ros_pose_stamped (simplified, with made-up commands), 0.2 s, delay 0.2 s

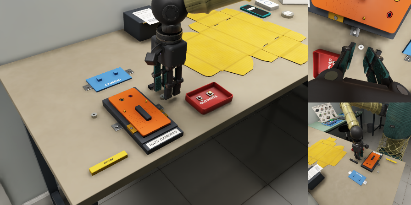R 773 -29 33, 0 -1 -100, 99 13 0, 33. Base. Camera 205 328 536, 67 -37 -64, -48 -88 1
pose: {position: {x: 0.7729, y: -0.0286, z: 0.0332}, orientation: {x: 0.658, y: 0.753, z: -0.002, w: 0.003}}
gripper: {position: 0.0333}
base: {forward: 0.0000, left: 0.0000, turn_left: 0.000}

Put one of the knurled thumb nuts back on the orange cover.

pose: {position: {x: 0.7733, y: -0.0298, z: 0.0231}, orientation: {x: 0.658, y: 0.753, z: 0.001, w: 0.000}}
gripper: {position: 0.0232}
